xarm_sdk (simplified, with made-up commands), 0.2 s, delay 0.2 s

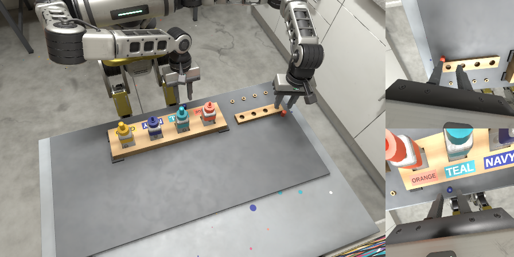R 333 106 62, 22 0 -98, 1 -100 0, 32. L 470 409 80, 0 0 -100, -33 -95 0, 32. Base. Camera 869 -47 763, -50 18 -85, 31 95 2
right.set_servo_cartesian([333.3, 105.6, 62.4, 179.9, -12.7, 0.6])
right.set_gripper_position(247)
left.set_servo_cartesian([470.1, 409.3, 79.6, 179.9, 0.2, -19.1])
left.set_gripper_position(249)
base.move(0.0, 0.0, 0.0)

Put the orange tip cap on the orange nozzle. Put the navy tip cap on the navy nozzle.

right.set_servo_cartesian([333.6, 105.5, 63.0, 179.9, -12.7, 0.4])
left.set_servo_cartesian([473.8, 430.3, 64.3, 180.2, -0.1, 1.0])
